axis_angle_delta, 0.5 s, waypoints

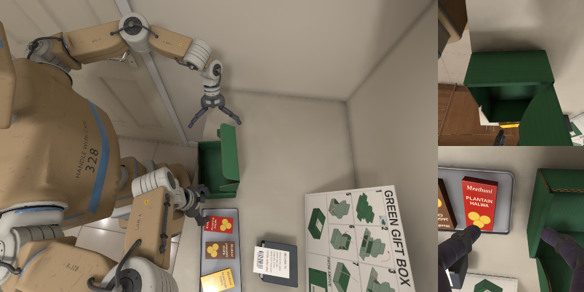R 380 -251 953, 32 -8 -94, 24 97 0, 68, tips 0 -43 146, 0 42 146. L 491 44 954, -12 -49 -86, 97 -23 0, 126, tips 0 102 127, 0 -102 129. Base. Camera 422 -360 1670, 8 40 -91, 96 -28 -4

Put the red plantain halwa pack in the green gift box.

right position: 2.1 -6.2 -4.3; rotation: 0.24 0.70 -0.67 12.3; gripper: 6.8; thumb: 0.0 0.0 0.0; index: 0.0 0.1 0.0
left position: 0.1 -0.1 0.0; thumb: 0.0 0.0 0.0; index: 0.0 0.0 0.0
base: 0.0 0.0 0.0
